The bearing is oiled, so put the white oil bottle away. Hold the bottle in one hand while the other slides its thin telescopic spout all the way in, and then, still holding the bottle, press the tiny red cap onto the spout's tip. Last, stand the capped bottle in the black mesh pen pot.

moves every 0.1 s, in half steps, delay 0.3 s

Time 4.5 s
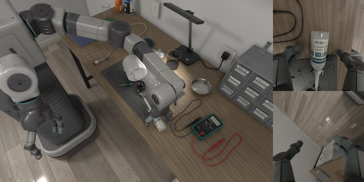C556 R427631291501592461511539591080t500450646i512547647m488547647e336578279 L522694338500600500410500456097t500559646i512445647m488445647e476624420

R530504476482466496500 Lt500496500i500505500m500505500
R534502479483466494500 Lt500496500i500505500m500505500
R537502482483466494500 Lt500496500i500505500m500505500
R541502483483466492500 Lt500496500i500505500m500505500
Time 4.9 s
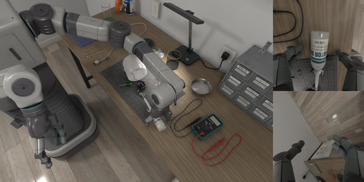C556 R433633285512586450488551585077t500452646i512546647m488546647e336578278 L522694338500600500410500456088t500555646i512450647m488450647e476624420

R545500484485468492500 Lt500496500i500505500m500505500
R544498488486466491500 Lt500496500i500505500m500505500
R543498491484466490500e499506498 Lt500496500i500505500m500505500
R543498493484466488500 Lt500496500i500505500m500505500
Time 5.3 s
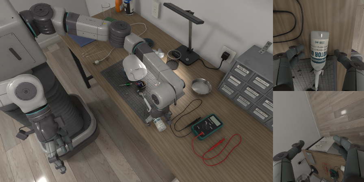C556 R443634280530578445470562573077t500452646i512547647m488547647e336580278 L522694338500600500410500456078t500550646i512455647m488455647e476624420

R542496497486466489500 Lt500496500i500505500m500505500
R538498503489466487500 Lt500496500i500505500m500505500
R537496507489466487500 Lt500496500i500505500m500505500
R529496509491472488500 Lt500496500i500505500m500505500
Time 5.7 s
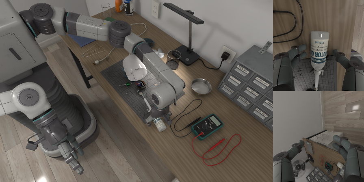C556 R454634279549569447458572556077t500452646i512547647m488547647e335582277 L522694338500600500410500456068t500546646i512461647m488461647e476624420

R521496507494478490500 Lt500495500i500505500m500505500
R509496504497488495500 Lt500495500i500505500m500505500
R500496502499496498500 Lt500495500i500505500m500505500
Lt500495500i500505500m500505500
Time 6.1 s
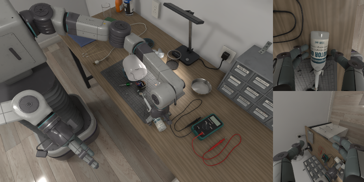C556 R462633280565561455454579540077t500452646i512547647m488547647e333585275 L522694338500600500410500456057t500541646i512467647m488467647e476624420

Lt500495500i500506500m500506500
Lt500494500i500506500m500506500
Lt500494500i500506500m500506500
Lt500494500i500506500m500506500
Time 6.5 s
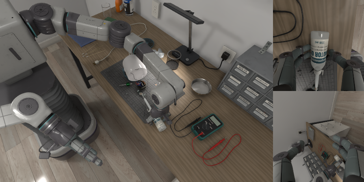C556 R463633280568559457453580537077t500452646i512547647m488547647e333585275 L522694338500600500410500456045t500535646i512472647m488472647e476624420

Lt500495499i500503499m500503499
L496494501t500491497i500507497m500507497
R496494501 L494492501t500486495i500510496m500510496
R494492501 Lt500486496
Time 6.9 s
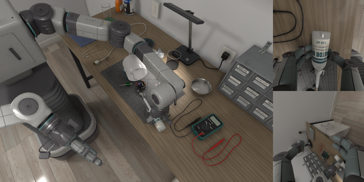C556 R463633280568559457454580537077t500452646i512547647m488547647e333585275 L522694338500600500410500456038t500531646i512476647m488476647e476624420

Lt500486496i500510497m500510497
hold
hold
R507496506497490495500 L498478501500502500500
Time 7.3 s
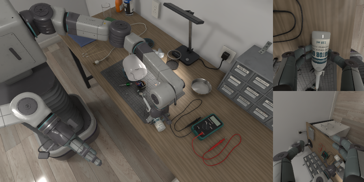C556 R463633280568559457454580537077t500452646i512547647m488547647e333585274 L521693338500600500410500456036t500530645i512477646m488477646e476624421

R518496512496480491500 L498456501500504500500
R523496516494476488500 L498440500500504500500
R526492520493470486500 L496432501502506500500
R527492527493468484500 L491428504502508500500
R524492530495468485500 L484432507504510501500
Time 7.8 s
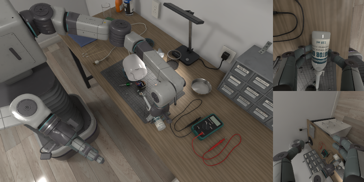C556 R466632282574556462454583531077t500452646i512547647m488547647e332587273 L521688338500600500409500458036t500530645i512477646m488477646e476622421

R524490536496466483500 L475434509504512501500
R522490538496466483500 L469438511506514501500
R518492539498468483500 L463444516506518501500
R516490539498468481500 L457444517506520501500
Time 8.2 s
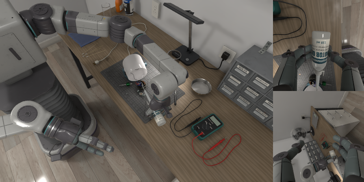C556 R473631289587545479457589517077t500452646i512547647m488547647e331593272 L519674339499600502407500464036t500530645i512477646m488477646e477617423

R512490538500468482500 L455448518506520501500
R508490537500468484500 L455450518508520502500
R504488538502468484500 L455448518508520502500
R500488537502468482500 L455448518506520501500
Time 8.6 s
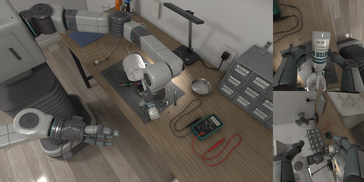C556 R478630298594533500467594506077t500452646i512547647m488547647e330603270 L511662343499600506403501477036t500530645i512477646m488477646e477613427

R494490536504468482500 L453448518506520501500
R490490535506468485500 L455448516506520501500
R486488536506468485500 L455448518508520502500e501472502
R481488537506466483500 L455448518508520500500e501460504
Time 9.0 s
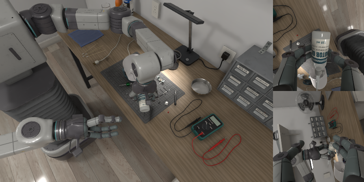C556 R479628306595522524478598500077t500452646i512547647m488547647e330613271 L502652347500599511400501492036t500530645i512477646m488477646e478610430

R478488534508466483500 L455448518506520499500e499460504
R473486535509468486500 L455448518506520499500e498462508
R467486535509468486500 L452448520506520499500e498460501
R464492533511468486500 L453450518508518502500e497462503
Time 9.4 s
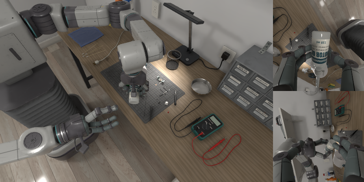C556 R476626314588509547489599500077t500452646i512547647m488547647e330620272 L493641351502599516400501508036t500530645i512477646m488477646e478603433

R464486531511468486500 L454448514506518501500e494452499
R461490534511468486500 L453450510504516499500e494452501
R461482534511468486500 L448448504502514500500e495452497
R461494534511466488500 L444454501502512500500e494462492
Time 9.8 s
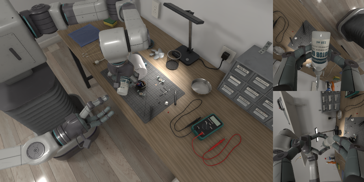C556 R469623322574496567499600507077t500452646i512547647m488547647e330625273 L483631355505598520403500522036t500530645i512477646m488477646e477594435

R462484530511468486500 L448452494500510500500e492460490
R462488532511470488500 L448456492500508502500e493466484
R467490529509474490500 L454464494498506501500e495476487
R477490521506480491500 L466472494498504500500e496482489
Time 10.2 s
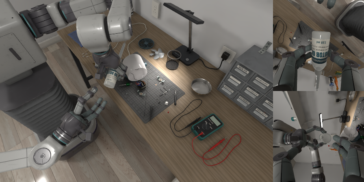C556 R461621330555484582506599515077t500452646i512547647m488547647e333627275 L472620356508597521406500533036t500530645i512477646m488477646e475584434

R484496515505486495500 L478482497e497486487
R490494508503492497500 L486488497500502500500e496484493
L492494498e497490495
Le500500498
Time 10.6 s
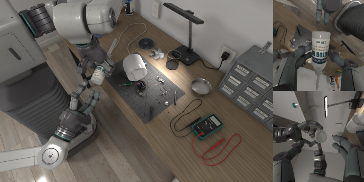C556 R455619335539475589510597523077t500452646i512547647m488547647e337628278 L464614354508598520407501537036t500530645i512477646m488477646e474579433

hold
L498496501
hold
hold
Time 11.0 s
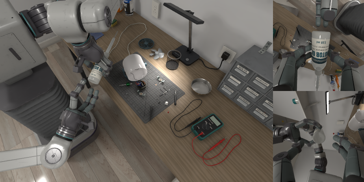C556 R454619336536474590510597524077t500452646i512547647m488547647e337629278 L463613354508598519407500537036t500530645i512477646m488477646e473578433

Rt500503500i500498500m500498500 L485504478t500485496i500511497m500511497e496482474
Rt500505500i500495500m500495500 L472512452t500484496i500512497m500512497e490462457
L465516430e486458437
Ri500495500m500495500 L463522420e487472423
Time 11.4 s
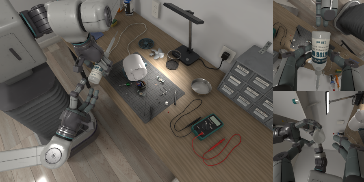C556 R454619336536474590510597524077t500452646i512547647m488547647e337629278 L463614353508598519407500537036t500530645i512477646m488477646e473577431

Rt500504500i500495500m500495500 L464522416e487486413
Ri500495500m500495500 L466520424e487494421
Rt500504500i500495500m500495500 L475512449
Rt500505500i500495500m500495500 L484504474
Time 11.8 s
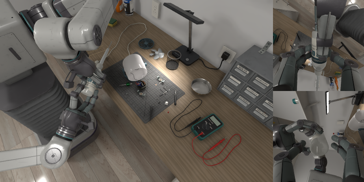C556 R454619336536474589510597524068t500457646i512541647m488541647e337629278 L456618338508598520407500537036t500530645i512477647m488477646e470570415

Rt500505500i500495500m500495500 L490498489
Rt500505500i500499500m500495500
Rt500505500i500501500m500495500
Rt500506500m500495500
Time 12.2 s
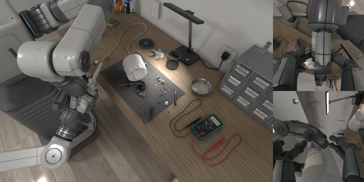C556 R454619336536474589510597524056t500462646i512536647m488536647e337629278 L452621328508598520407500537036t500530645i512477647m488477647e468569408

Rt500506500m500494500
Rt500506500m500494500
Rt500506500m500494500
Rt500506500m500494500
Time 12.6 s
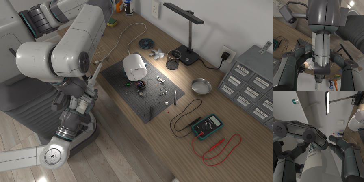C556 R454619336537474589510597524047t500469646i512535647m488530647e337629278 L452621327508598520407500537036t500530645i512477647m488477647e468569408

Rt500506500m500494500
Rt500506500m500494500
Rt500502499i500499500m500498499
Rt500507497i500494499m500494498
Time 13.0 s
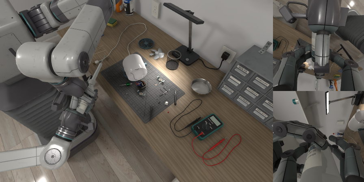C556 R454619336537474589510597524037t500476646i512536647m488523647e337629278 L452621327508598520407500537036t500530645i512477647m488477647e468569408

Rt500512495i500489498m500490496
Rt500516494i500488498m500487496
Ri500494499m500486495 L496494501
Rt500516494m500483495
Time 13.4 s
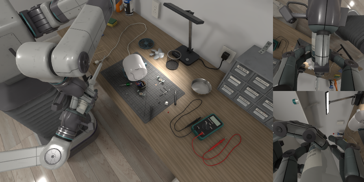C556 R454619336537474589510597524031t500479645i512530646m488522647e337628278 L452621327508598520407500537036t500530645i512477647m488477647e468569408

R497498503t500516494
L496494501
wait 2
Lt500488497i500510497m500510497
Lt500503503i500496502m500496502
Lt500523505i500474505m500474505
Lt500536502i500455501m500455501
Lt500537497i500457497m500457497
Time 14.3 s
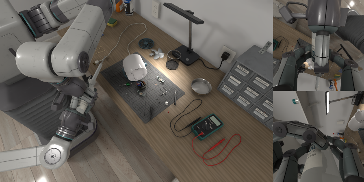C556 R454619336537475590510597524027t500480645i512525645m488522647e337628278 L452621328508598520407500537036t500530645i512477647m488477647e468569408

Lt500523496
Lt500511497i500488496
Rm500482493 Lt500506499
Lt500503499m500498499
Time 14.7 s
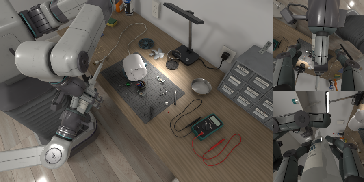C556 R454619336536474590510597524027t500480645i512526645m488523647e337629278 L452621327508598519407500537116t500567648i512433649m488433649e468569408

L499496504t500498500i500502500m500501500
L507490524t500488500i500508501m500507500
L515482551i500513500m500512500
R497492503502500499500i500500501m500482494 L524474575496500501500t500490499i500511500m500511500
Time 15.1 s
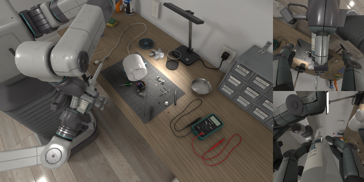C556 R454619336536474589510597524027t500480645i512526645m488522647e337629278 L452621328508598519407500537126t500574646i512426646m488427647e468569408

R498488508507500497500 L529464589489500502500t500493499i500510499m500510499
R499484512516500493500 L529450589480500506500i500511500m500511500e508520609
R501476513525500491500 L525438580472498508500t500495500i500511500m500511500
R502474511527500488500 L517438557468498507500t500494500i500512499m500512500
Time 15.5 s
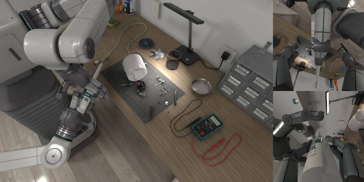C556 R454618336536473589510596525027t500480645i512526646m488522647e337630279 L456617340508598517407501537105t500561646i512440647m488439647e471572424

R500474508527500488500 L510442535468500507500t500493500i500512495m500511496
R499476504529500488500 L501448513467500509500t500492500i500512490m500512491
R496478501529500488500 L496454499465498508500t500492499i500506493m500506494
R496480499529500488500 L492460492465498508500t500491496i500503494m500504493
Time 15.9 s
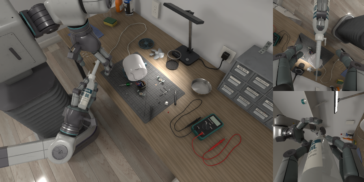C556 R455614339534455583517589542027t500480645i512526646m488522647e340638285 L461605354503600495407504536084t500554646i512454646m488453647e471579446

R496482499529500488500 L491464488463498508500t500491492m500502496
R494484499529500488500 L490468483463500508500t500492492i500501498
R493486494527502488500 L488472483465500508500t500497502i500503499m500503498
R494490492523502489500e516516530 L488478483472500508500t500503503i500500499m500500499
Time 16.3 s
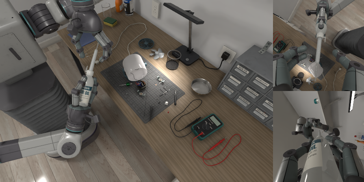C556 R455609338529436571524576560027t500480645i512526646m488522647e343646292 L461596353496595469406507534063t500544643i512464637m488463638e470584455

R495494495518500492500 L491484486478500505500t500499496i500499500m500499500
R495494497513500495500 L493490488485498503500t500496497i500501500m500501500
L494494492491498502500t500499497i500499501m500499501
R494494499502500499500 Lt500499497m500499500
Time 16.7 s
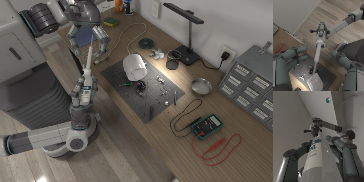C556 R455607337523421557530562573027t500480645i512526646m488522647e345650298 L459591349491585448406510532058t500540642i512465635m488465635e469589460

R496496499 Lt500500497i500499500
hold
hold
hold
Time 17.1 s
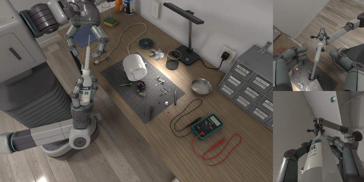C556 R454607336522418553531557576027t500480645i512526646m488522647e345651300 L459590348491582443405510530056t500537636i512464636m488464636e468590461

L492514492498502500500
L487532485496502501500
L486538480
L488534479
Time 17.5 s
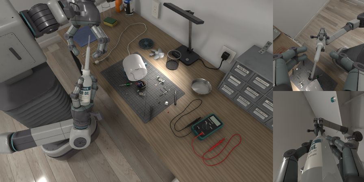C556 R454607336522418553531557576027t500480645i512526646m488522647e345651300 L458591347490581443405510531056t500537635i512464636m488464636e469591461

L487530478498500500500
L488526481
L488528481
L487532478e501492494
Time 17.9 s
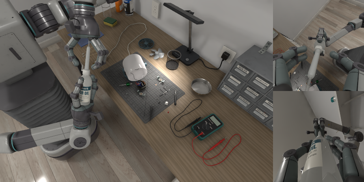C556 R454607336522418553531557576027t500480645i512526646m488522647e345651300 L456599342490580441405510531056t500537635i512464636m488464636e469592461

L487532478e502490490
L486530480e504496491
L488528483e506500485
L491520488
